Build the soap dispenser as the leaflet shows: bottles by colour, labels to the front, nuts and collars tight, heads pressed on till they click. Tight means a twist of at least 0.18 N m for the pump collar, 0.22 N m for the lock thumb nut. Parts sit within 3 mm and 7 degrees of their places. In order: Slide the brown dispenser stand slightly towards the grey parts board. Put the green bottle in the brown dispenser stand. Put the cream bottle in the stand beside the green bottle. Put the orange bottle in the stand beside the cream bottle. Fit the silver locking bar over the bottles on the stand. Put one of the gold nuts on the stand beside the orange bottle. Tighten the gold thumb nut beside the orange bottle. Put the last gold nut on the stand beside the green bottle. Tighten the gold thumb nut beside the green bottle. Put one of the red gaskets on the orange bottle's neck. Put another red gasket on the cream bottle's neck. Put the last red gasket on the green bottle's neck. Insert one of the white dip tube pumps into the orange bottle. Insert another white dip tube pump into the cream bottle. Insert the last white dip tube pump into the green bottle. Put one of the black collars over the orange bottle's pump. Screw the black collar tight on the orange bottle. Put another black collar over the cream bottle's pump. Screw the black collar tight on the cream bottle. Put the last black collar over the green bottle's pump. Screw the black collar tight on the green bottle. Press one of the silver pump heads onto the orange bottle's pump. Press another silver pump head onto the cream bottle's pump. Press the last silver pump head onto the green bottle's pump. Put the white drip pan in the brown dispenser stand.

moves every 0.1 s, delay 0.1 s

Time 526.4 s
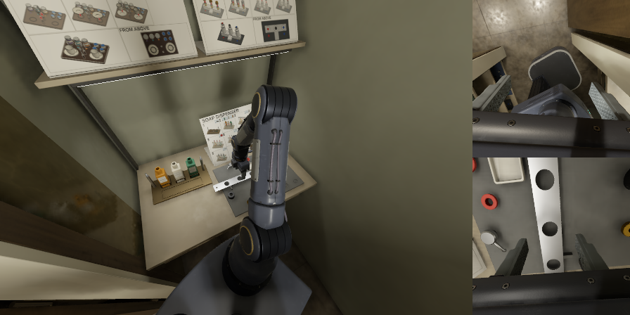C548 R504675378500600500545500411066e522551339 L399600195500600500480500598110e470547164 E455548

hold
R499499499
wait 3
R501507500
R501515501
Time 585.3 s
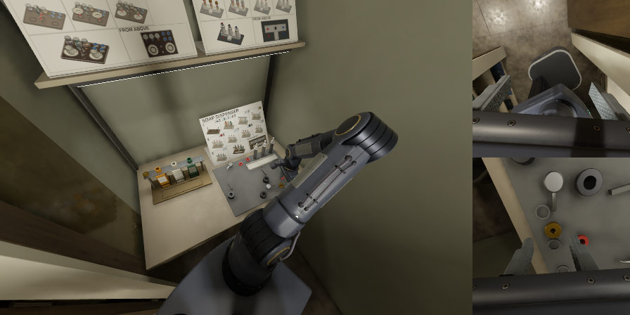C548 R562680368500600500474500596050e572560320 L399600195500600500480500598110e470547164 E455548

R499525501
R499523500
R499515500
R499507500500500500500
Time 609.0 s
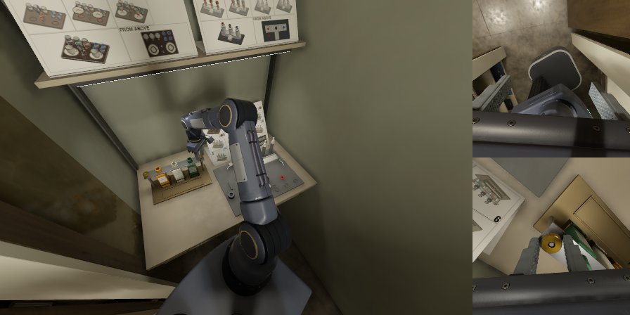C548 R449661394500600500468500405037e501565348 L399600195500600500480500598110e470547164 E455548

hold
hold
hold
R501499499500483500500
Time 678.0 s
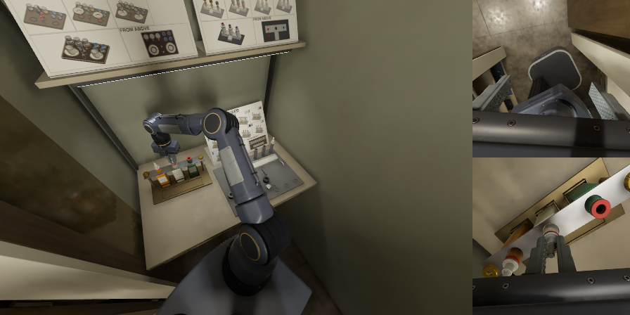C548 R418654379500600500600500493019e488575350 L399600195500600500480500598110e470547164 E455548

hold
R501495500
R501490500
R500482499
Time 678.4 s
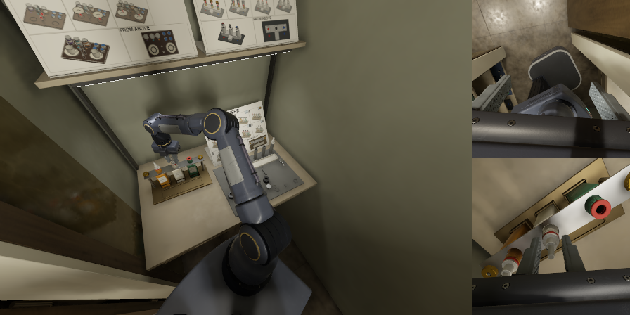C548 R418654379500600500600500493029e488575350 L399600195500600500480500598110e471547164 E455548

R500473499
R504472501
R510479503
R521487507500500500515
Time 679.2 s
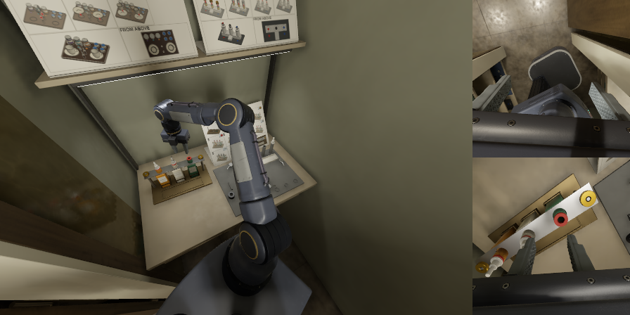C548 R434642386500600500600500493044e499566349 L399600195500600500480500598110e471547164 E455548

R563505523e541491500
R562506523
R562506523
R564506523
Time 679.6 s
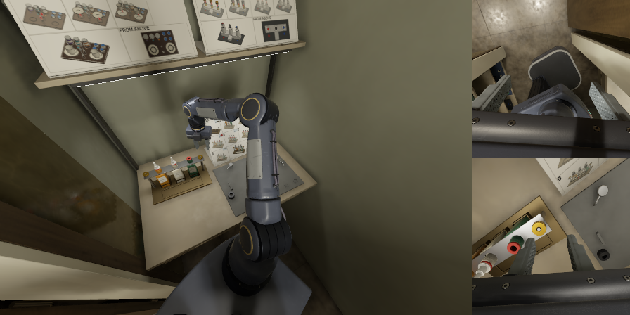C548 R459645396500600500600500493044e516563349 L399600195500600500480500598110e470547164 E455548

R562505522
R562506523
R563506523e528504499
R563507523e527507500
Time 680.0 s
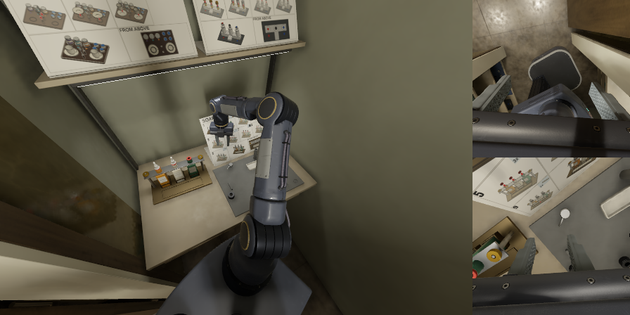C548 R484647406500600500600500493044e528562348 L399600195500600500480500598110e470547164 E455548

R563506523e525508500
R562506523e522510502
R561506522
R562507523
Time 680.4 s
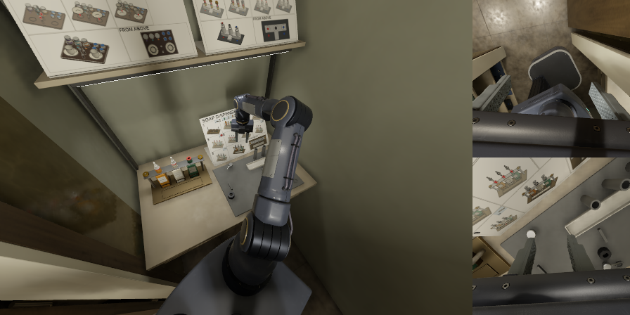C548 R512650417500600500600500493044e540566349 L399600195500600500480500598110e470547164 E455548

R562506523
R563506523
R562506523
R558506521
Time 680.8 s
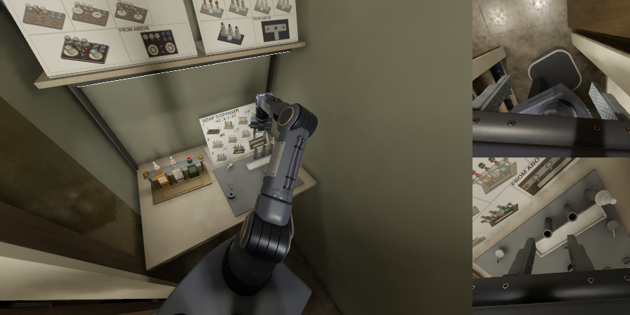C548 R534653426500600500600500493044e545572351 L399600195500600500480500598110e470547164 E455548

R550505518
R537504513
R525502509
R513500505
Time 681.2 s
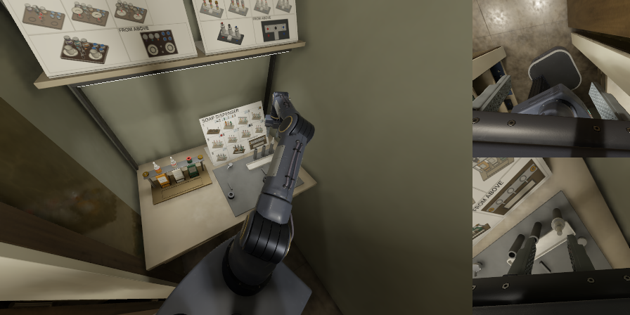C548 R552655433500600500600500493044e549584356 L399600195500600500480500598110e470547163 E455548

R505499501
hold
hold
hold
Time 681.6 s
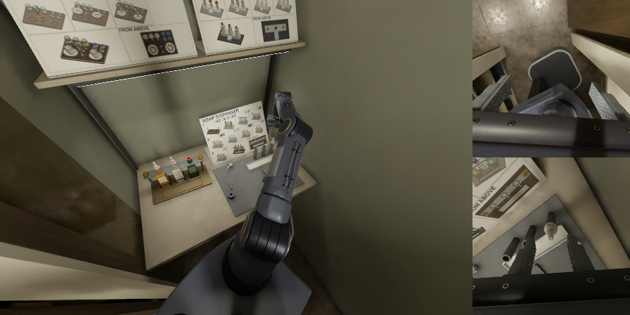C548 R555655434500600500600500493044e549587357 L399600195500600500480500598110e470547164 E455548

hold
R498499499
hold
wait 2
R500505498
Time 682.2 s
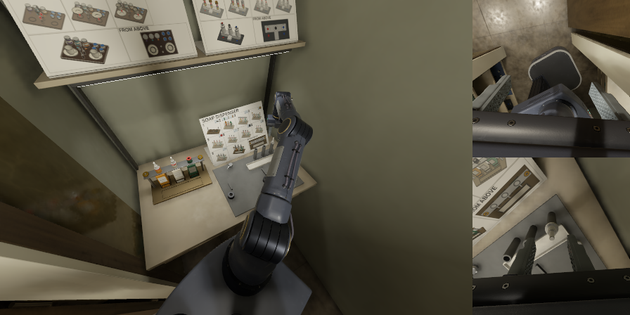C548 R554655434500600500600500493044e549587357 L399600195500600500480500598110e470547164 E455548

R501512498
R501521498
R500526499501500501500e507511501
R500524498
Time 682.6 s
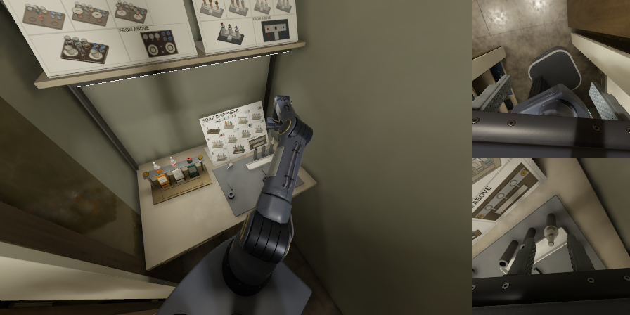C548 R555662434500600500600500493044e549588357 L399600195500600500480500598110e470547164 E455548

R500516498
R499506499
hold
R500499499
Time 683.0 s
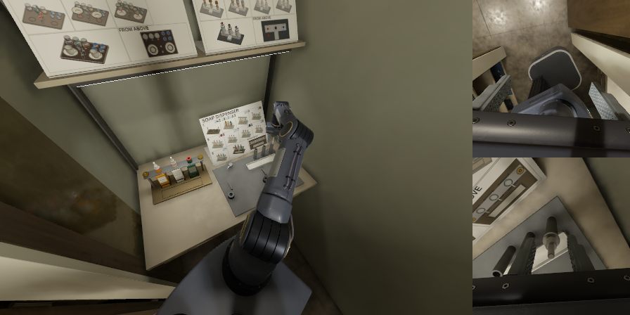C548 R555668434500600500600500493044e551591357 L399600195500600500480500598110e470547164 E455548

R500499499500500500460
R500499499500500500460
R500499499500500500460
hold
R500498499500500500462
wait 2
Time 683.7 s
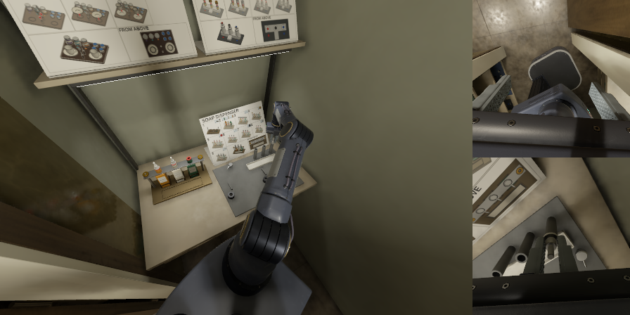C548 R555667434500600500600501493014e551591357 L399600195500600500480500598110e470547164 E455548

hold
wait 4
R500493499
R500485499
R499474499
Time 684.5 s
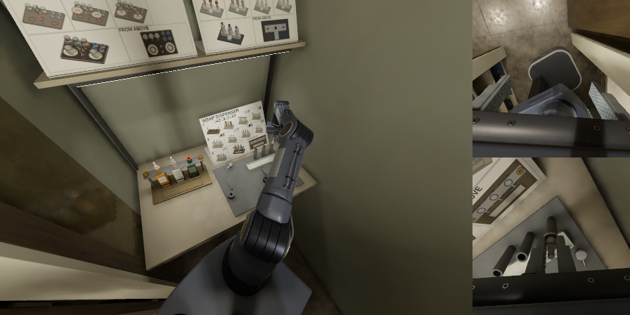C548 R555666434500600500600501493014e551591357 L399600195500600500480500598110e470547163 E455548

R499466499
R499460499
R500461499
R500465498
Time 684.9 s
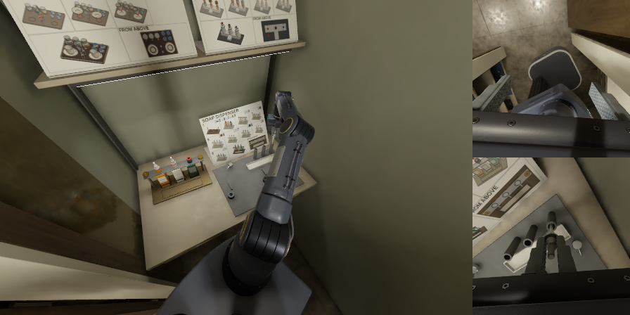C548 R555653434500600501600500493014e550586356 L399600195500600500480500598110e470547164 E455548

R497469498
R487476494
R475483489
R459485483
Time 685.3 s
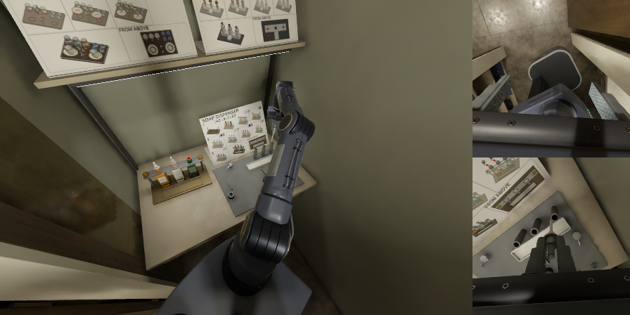C548 R550641432500600500600500493014e547578353 L399600195500600500480500598110e470547163 E455548

R447486479500499500500e493468484
R440488477e491471485
R438490476500499500500e488475487
R437491476500499500500
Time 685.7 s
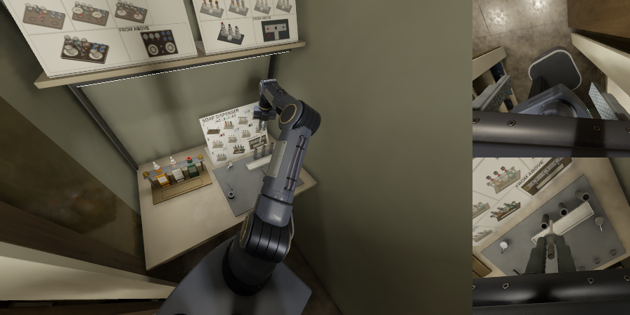C548 R527636423500600501600500494014e544566347 L399600195500600500480500598110e470547164 E455548

R436492475
R438492476500499501500
R437492475
R438492475500499500500
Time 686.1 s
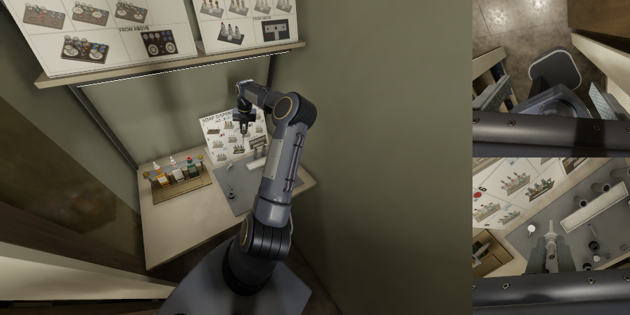C548 R505634414500600501600500495014e538560344 L399600195500600500480500598110e470547164 E455548

R438492476500499500500e480497502
R437492476
R438492476499499500500
R437491475500498500500
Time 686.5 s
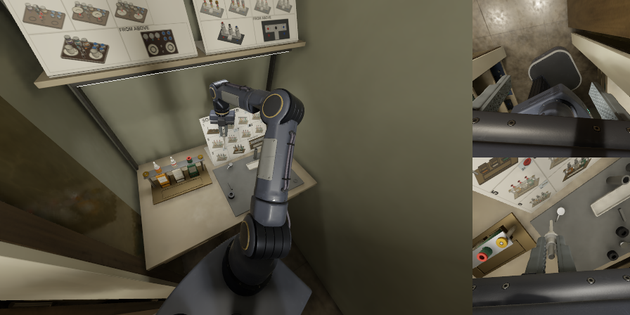C548 R479631404500600501600500496014e530558344 L399600195500600500480500598110e470547164 E455548

R437492476
R438492476500499501500
R440493477e466508506
R446493479e468509505
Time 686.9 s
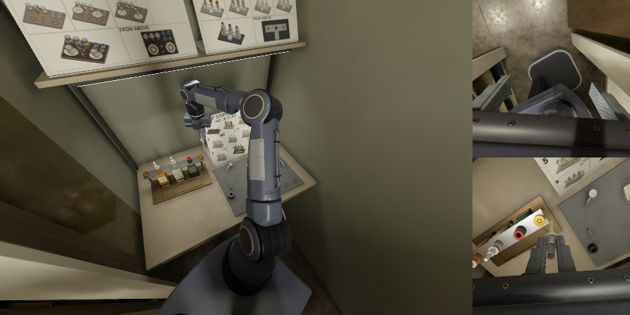C548 R453628394500600501600500498014e517559346 L399600195500600500480500598110e470547164 E455548

R456494483500499500500
R469495487
R481497492
R492499495
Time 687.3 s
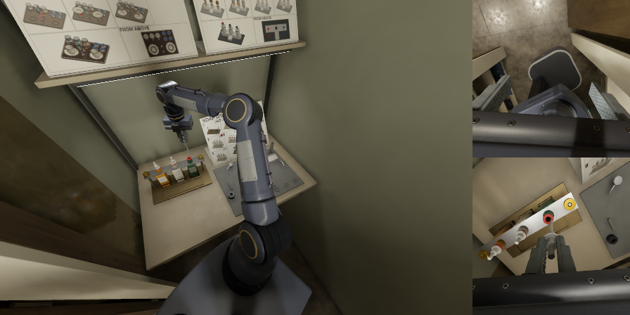C548 R436626387500600500600500499014e503562347 L399600195500600500480500598110e471547164 E455548

R498499498
hold
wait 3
R503500500
hold
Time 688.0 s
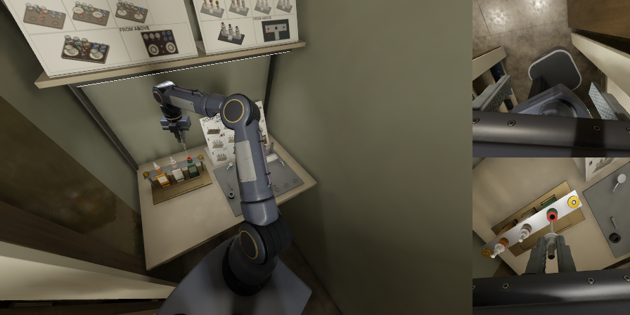C548 R435626387500600500600500499014e503562347 L399600195500600500480500598110e470547164 E455548

hold
hold
R501502500499500500500
R501506501498500501500
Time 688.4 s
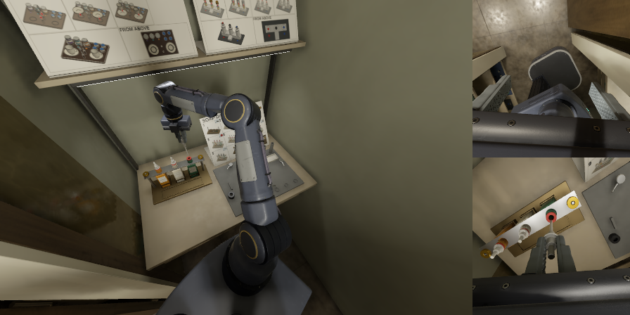C548 R436626387500600500600500499014e503562347 L399600195500600500480500598110e470547164 E455548

R501512502
R501516501
R501522500
R501527499500500500500
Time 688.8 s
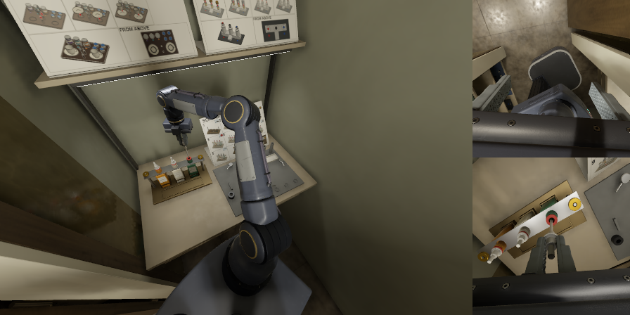C548 R436632388499600499600501499014e503564348 L399600195500600500480500598110e470547164 E455548

R501531499
R501532499
R501526500e501511508
R501519499
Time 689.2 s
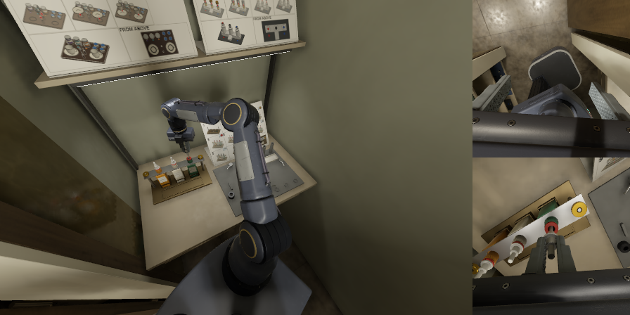C548 R436645388499600498600501499014e503569351 L399600195500600500480500598110e471547164 E455548

R501514499
R501513499
R501514500
R501514500
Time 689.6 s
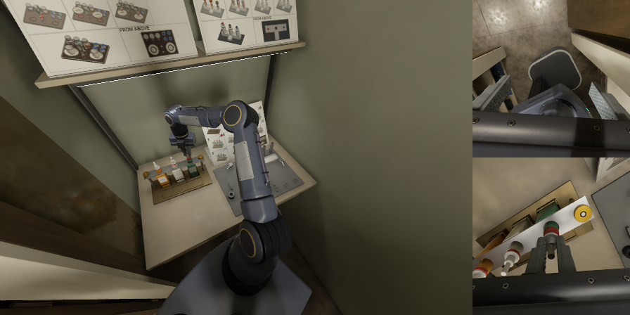C548 R436651388499600498600501499014e503570353 L399600195500600500480500598110e471547164 E455548

R501511499
R501507499
hold
hold
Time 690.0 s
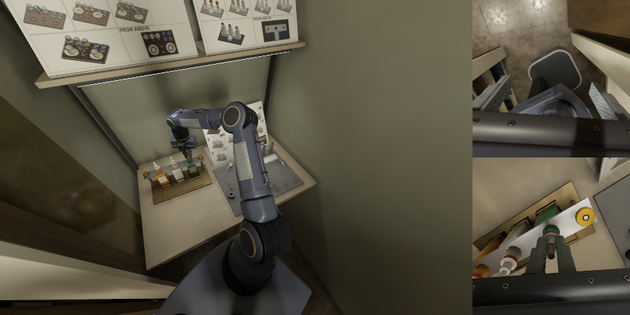C548 R436654388499600499600501499014e502572354 L399600195500600500480500598110e470547164 E455548

hold
R500503499499500500515
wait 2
R501501500
hold
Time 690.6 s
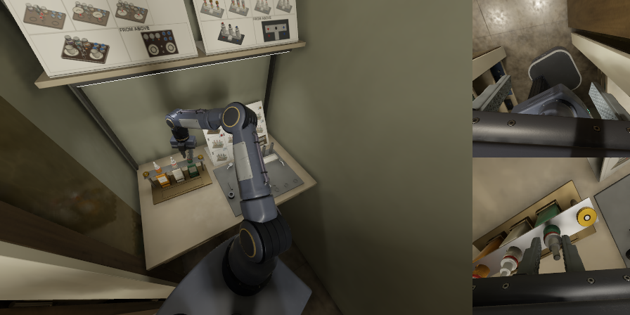C548 R436655388499600498600501499029e502572354 L399600195500600500480500598110e471547164 E455548

hold
R502498500
R502492500
R501483500
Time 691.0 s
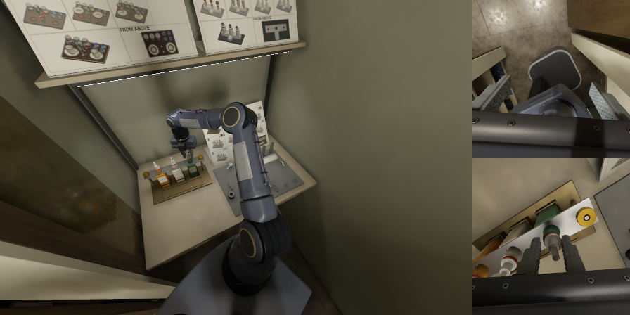C548 R436655388499600498600501499029e502572354 L399600195500600500480500598110e471547164 E455548

R500472499
R502472497500498500500
R504479496500494500500
R509491494500487500500
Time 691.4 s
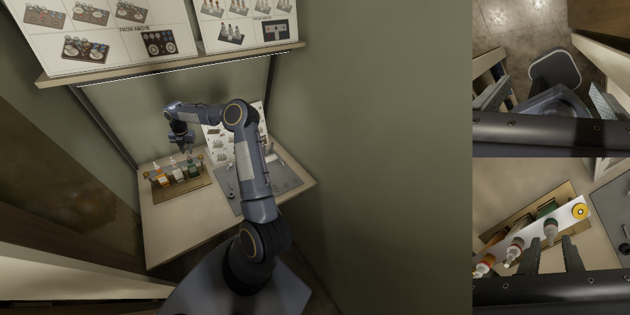C548 R437644388499600498600501503029e503568351 L399600195500600500480500598110e471547164 E455548

R516500490500478500500
R522506486501469500500e524494500
R526511483501462500500
R529514481500458500527
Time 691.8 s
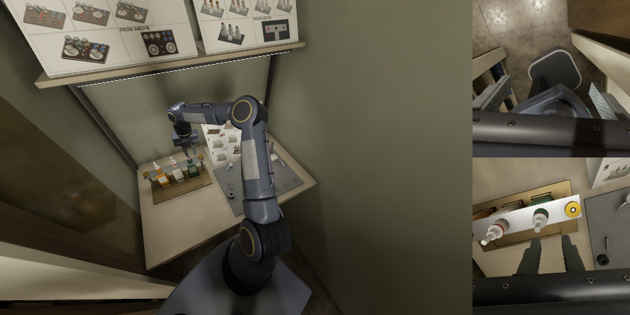C548 R443646384500600499594500535029e509566351 L399600195500600500480500598110e471547164 E455548

R529516481500457500500
R528516481500458501500
R529517481500457500500e527499498
R529517481500458500500
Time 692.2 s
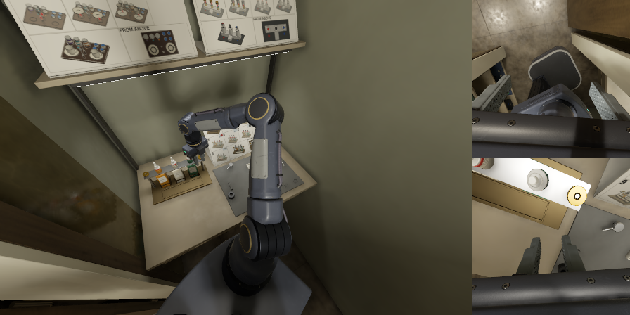C548 R455652376500600499557500582034e520563350 L399600195500600500480500598110e470547164 E455548

R528517481500458500500
R528517481500458500500
R529517481500457500500
R529517481500457501500e525503497
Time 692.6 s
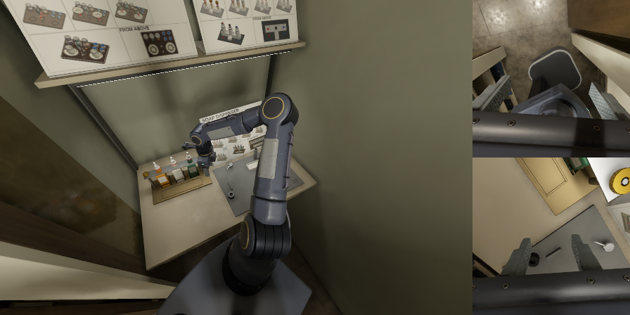C548 R466660369501600500501500600056e530563349 L399600195500600500480500598110e470547164 E455548

R529517481500457501500
R528517482500458500500
R528517481500458500500
R528517481500458500500
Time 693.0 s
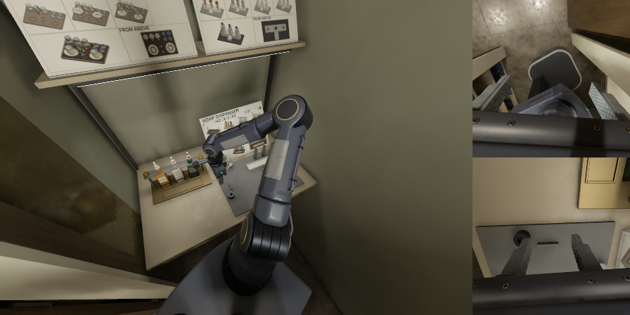C548 R478667362500600501443500582056e539564347 L399600195500600500480500598110e470547164 E455548

R528517481500458500500e522506496
R526516483500460500500
R522514485499466500500
R517511489499474500500
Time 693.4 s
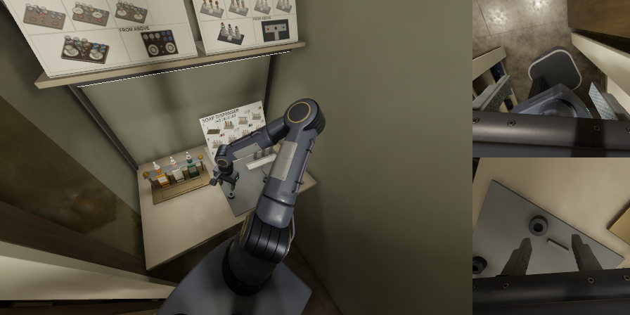C548 R489674355500600501408500538056e547566346 L399600195500600500480500598110e470547164 E455548

R511507492500483500500
R507503495500491500500
R503500498500496500500
hold
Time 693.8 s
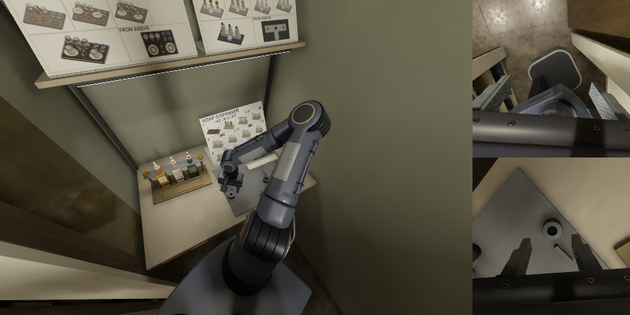C548 R493677352500600500401500517056e551566345 L399600195500600500480500598110e470547164 E455548

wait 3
R500500500
R499500500
hold
hold
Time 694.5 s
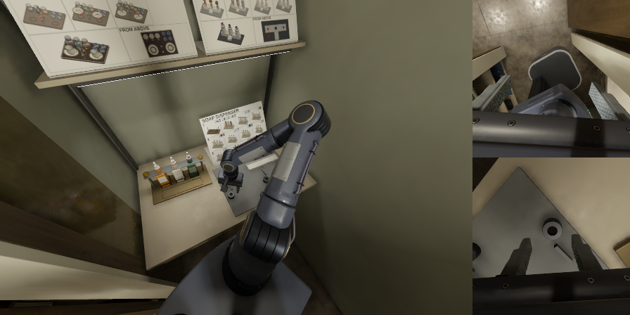C548 R493677352500600500401500517056e551566345 L399600195500600500480500598110e470547164 E455548

hold
R500504500
R499509500
R499517499500501500500
R500522499
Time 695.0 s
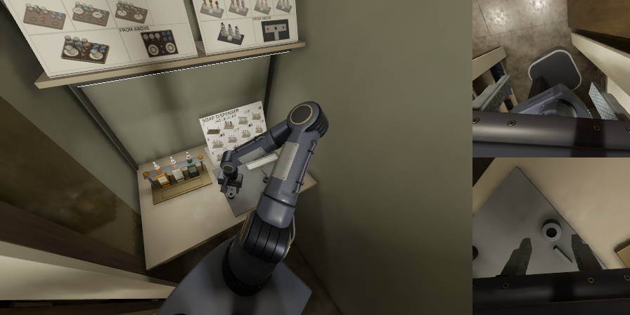C548 R492679353500600500401500517056e550568346 L399600195500600500480500598110e470547164 E455548

R500523500e498520514
R500520500e499519512
R500516499
R500510499
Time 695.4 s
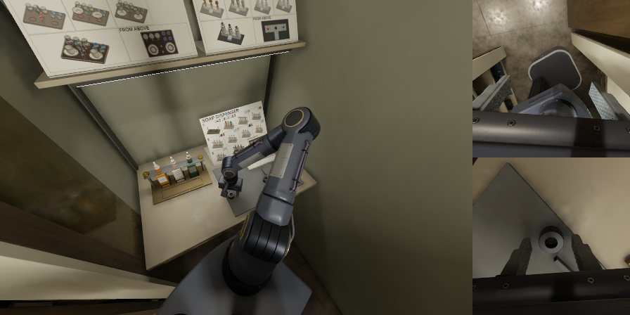C548 R492688352500600500402500518056e549575351 L399600195500600500480500598110e470547164 E455548

hold
R500501500
hold
R500500499500500500460
R500499499500500500460
R500499499500500500460
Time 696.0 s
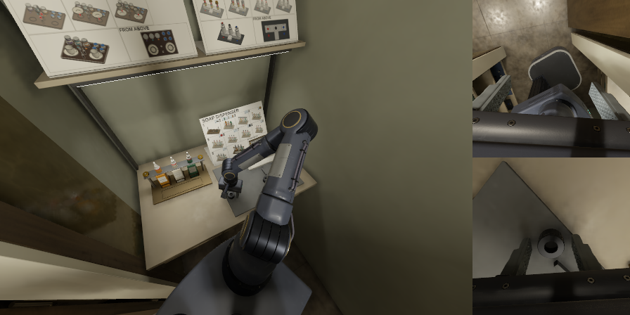C548 R492690352500600500402500517056e549578353 L399600195500600500480500598110e470547164 E455548

hold
R500500500500500500460
R500500500500500500490
R500499500500500500490
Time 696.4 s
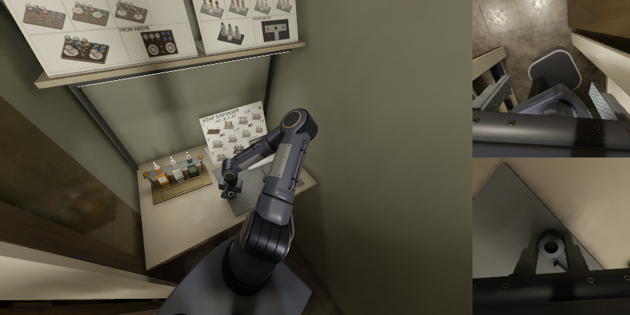C548 R492690352500600500402500517034e549578353 L399600195500600500480500598110e470547164 E455548

R500499499500500500490
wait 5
R500495500
R499489500
R491482502500497500500
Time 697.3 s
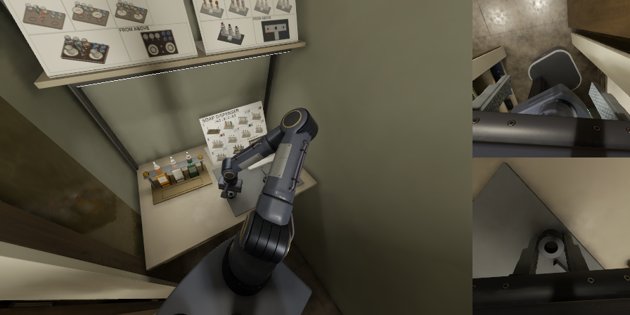C548 R492688353500600500402500517034e549576352 L399600195500600500480500598110e470547164 E455548

R481477503500494500500
R466473507500491500500
R456471509500489500500e479500508
R448470510500487500500e474505512
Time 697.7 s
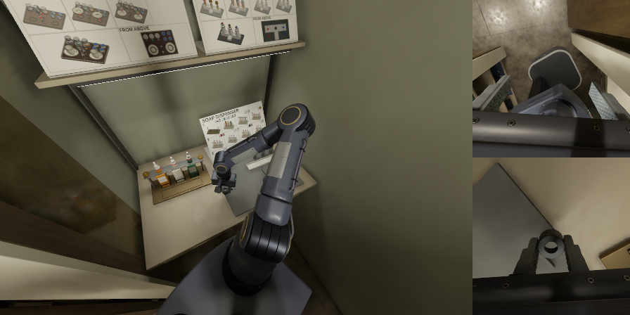C548 R480678355500600500400500506034e543573353 L399600195500600500480500598110e470547164 E455548

R447471511500486500500
R446471511500485501500
R445471511500485501500
R446472511500485500500
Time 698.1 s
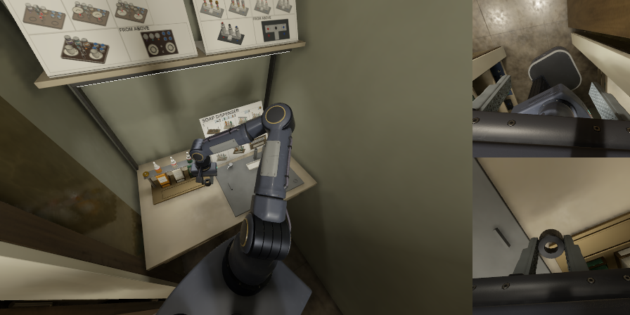C548 R460667359500600500401500488034e533575356 L399600195500600500480500598110e470547164 E455548

R445472511501486500500
R446472510501486500500e458511506
R445471511501485501500
R446472511500485501500
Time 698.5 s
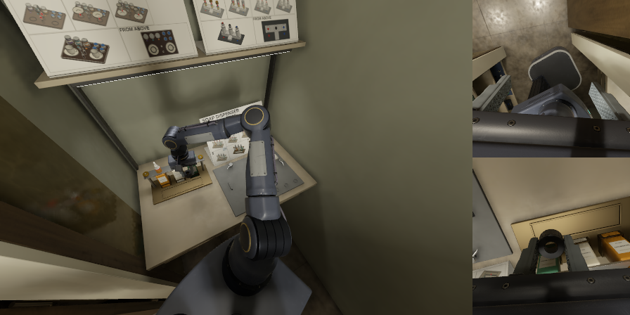C548 R438656363500600500405500468034e516578359 L399600195500600500480500598110e471547164 E455548

R445471511500485501500
R446471511500486500500
R448472511501486500500
R454476509501488500500
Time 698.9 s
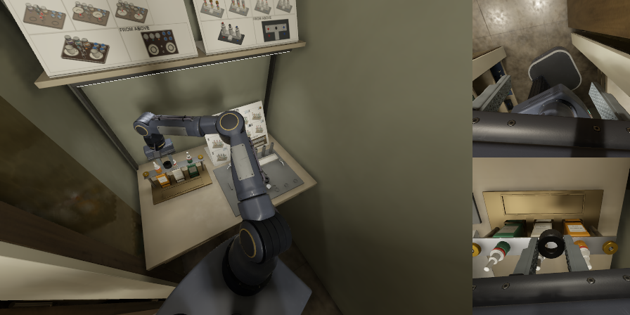C548 R415644367500600499414500449034e495582357 L399600195500600500480500598110e471547164 E455548

R461479508501490501500
R474485506501493501500
R485491504501495501500
R494496502
